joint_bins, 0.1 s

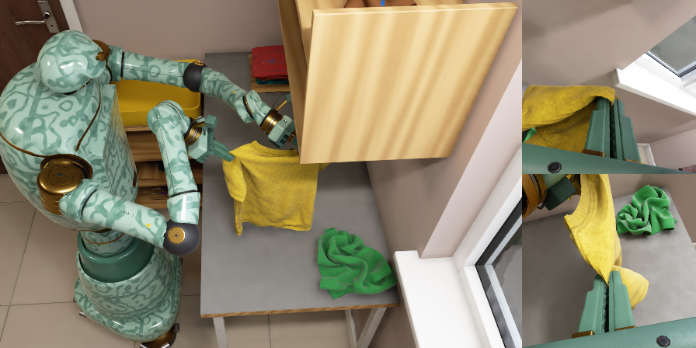R joints 84 28 -57 131 154 165 3, 460 -112 1182, 70 0 -71, 0 -100 0, 3. L joints 81 2 -63 71 44 -56 -95, 688 -104 1178, 79 -51 -34, -30 -81 51, 2. Torso joints 356. Base. Camera 501 -985 2193, 3 62 -78, 100 -5 0

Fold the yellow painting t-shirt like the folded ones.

128 128 128 128 128 128 128 0 128 128 128 128 128 128 128 0 128 128 128 128
